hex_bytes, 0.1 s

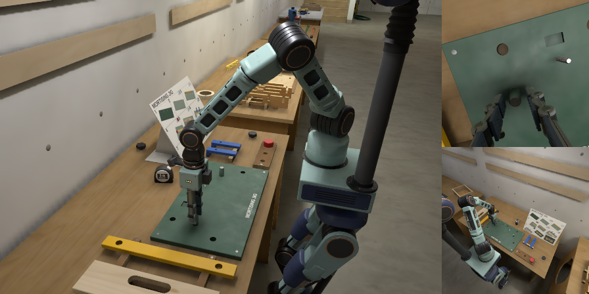R -67 714 894, 1 100 0, 28 -1 96, 36. Base. Camera 1615, 1 47 88, 100 -2 0

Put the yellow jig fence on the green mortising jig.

7FB802783800800800BCB800800800
